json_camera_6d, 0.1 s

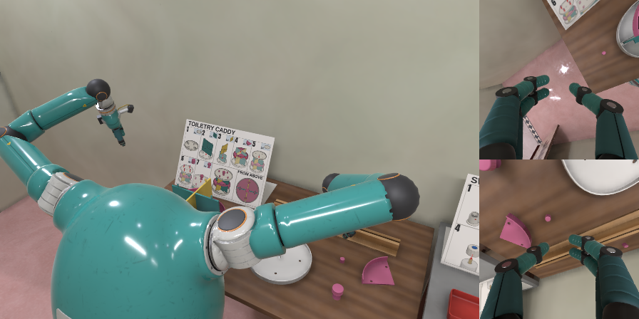R 326 232 1194, 24 67 70, -58 -48 66, 30, tips 0 -24 145, 12 23 147, -12 23 146. L -437 -79 1344, 4 60 80, 43 71 -56, 30, tips 0 24 146, 12 -23 147, -12 -23 147. Base. Camera 1753, -3 -84 -55
{"right": {"position": [0.326, 0.232, 1.194], "rotation": [-0.776, 0.566, -0.277, -0.582, -0.476, 0.660], "gripper": 0.030, "thumb": [0.000, -0.024, 0.145], "index": [0.012, 0.023, 0.147], "middle": [-0.012, 0.023, 0.146]}, "left": {"position": [-0.437, -0.079, 1.344], "rotation": [0.903, -0.366, 0.226, 0.428, 0.713, -0.555], "gripper": 0.030, "thumb": [0.000, 0.024, 0.146], "index": [0.012, -0.023, 0.147], "middle": [-0.012, -0.023, 0.147]}, "base": [0.000, 0.000, 0.000]}

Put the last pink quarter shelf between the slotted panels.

{"right": {"position": [0.381, 0.260, 1.187], "rotation": [-0.775, 0.488, -0.401, -0.613, -0.427, 0.665], "gripper": 0.030, "thumb": [0.000, -0.024, 0.145], "index": [0.012, 0.023, 0.147], "middle": [-0.012, 0.023, 0.146]}, "left": {"position": [-0.436, -0.078, 1.345], "rotation": [0.903, -0.364, 0.228, 0.427, 0.712, -0.557], "gripper": 0.030, "thumb": [0.000, 0.024, 0.145], "index": [0.012, -0.023, 0.147], "middle": [-0.012, -0.023, 0.147]}, "base": [0.000, 0.000, 0.000]}
